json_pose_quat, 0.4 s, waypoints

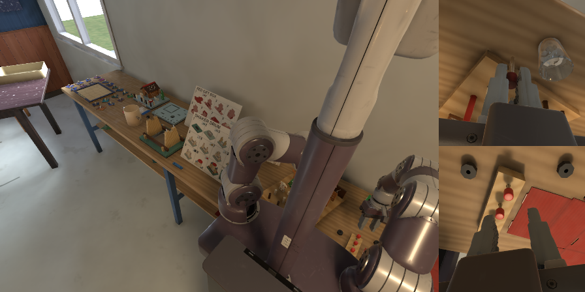R 478 -185 124, -17 -8 -98, 52 -85 -2, 36. L 288 43 109, 18 4 -98, -24 97 0, 13. Base. Camera -294 -29 993, 58 49 -65, 65 -76 0
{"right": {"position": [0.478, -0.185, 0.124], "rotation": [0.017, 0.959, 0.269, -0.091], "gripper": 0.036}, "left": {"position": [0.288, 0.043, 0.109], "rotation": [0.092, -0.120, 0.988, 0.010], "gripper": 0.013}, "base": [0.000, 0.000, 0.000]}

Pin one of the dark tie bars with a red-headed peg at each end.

{"right": {"position": [0.485, -0.180, 0.100], "rotation": [0.022, 0.964, 0.246, -0.095]}, "left": {"position": [0.287, 0.047, 0.110], "rotation": [0.093, -0.121, 0.988, 0.013], "gripper": 0.000}}
